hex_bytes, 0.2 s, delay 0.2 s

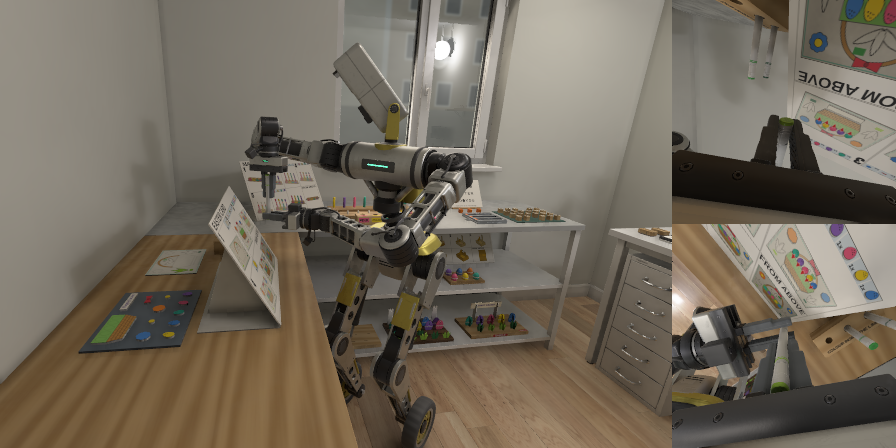R -208 252 1145, -1 100 -4, -97 0 26, 11. L -212 322 1143, -97 1 26, -26 0 -97, 14. Base. Camera 495, 1 29 96, 100 -4 0

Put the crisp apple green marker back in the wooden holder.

7FB7FE7A2800800800FFF800800800800800800FF9800800800
